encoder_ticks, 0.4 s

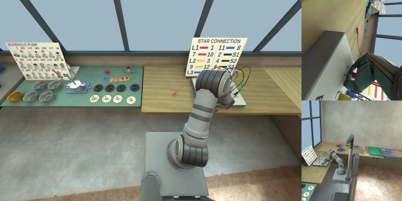R joints 9 43 -43 115 -72 -70 -18, 472 -239 44, 64 -37 -68, 50 87 0, 5, tips 15 25 90, 15 47 93, 6 38 53. Torso joints 525. Base. Head 0 57. Camera 9 158 663, 54 0 -84, 0 -100 0
2151,2532,1561,3358,1230,1257,1847,5,15,25,90,15,47,93,6,38,53,525,0,0,2048,2047,2700

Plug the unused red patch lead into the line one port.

2146,2513,1549,3353,1210,1261,1869,15,14,22,90,14,58,92,6,38,58,525,0,0,2048,2046,2699
